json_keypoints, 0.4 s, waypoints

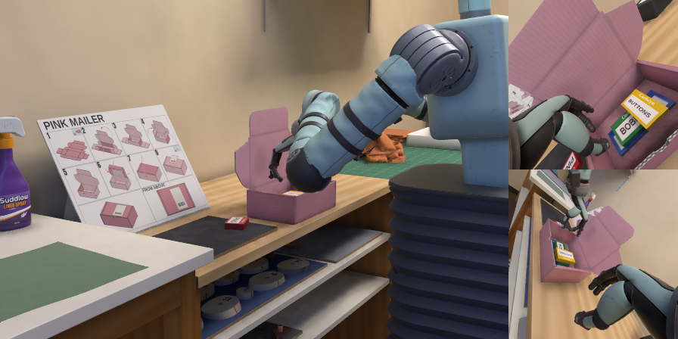R 428 -229 883, 14 11 -98, 76 62 18, 40, tips 13 13 105, 18 66 105, 4 66 105. L 471 25 862, 0 1 -100, -100 -1 0, 37, tips 13 -19 105, 18 -87 105, 3 -52 105. Base. Camera -341 1462 1196, 52 -83 -19, -85 -53 0
{"right": {"points": [411.7, -242.8, 1001.1, 405.5, -248.2, 877.6, 451.2, -210.7, 888.3], "thumb": [12.6, 13.0, 104.7], "index": [17.8, 65.8, 105.3], "middle": [3.7, 65.8, 105.4]}, "left": {"points": [471.5, 24.0, 981.8, 442.6, 24.7, 861.8, 500.0, 25.1, 861.7], "thumb": [12.9, -19.4, 104.6], "index": [17.8, -86.9, 105.0], "middle": [3.3, -51.9, 105.2]}, "base": [0.0, 0.0, 0.000]}

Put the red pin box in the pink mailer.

{"right": {"points": [411.4, -242.3, 1001.7, 405.3, -247.7, 878.2, 451.2, -210.0, 889.0], "thumb": [12.8, 12.9, 104.7], "index": [17.7, 66.5, 105.8], "middle": [3.7, 66.0, 105.5]}, "left": {"points": [482.8, 3.7, 929.6, 458.0, 3.9, 809.6, 507.5, 3.5, 809.6], "thumb": [12.9, -24.5, 104.6], "index": [17.8, -87.0, 105.1], "middle": [3.3, -44.0, 105.3]}, "base": [-0.1, -0.1, 0.000]}
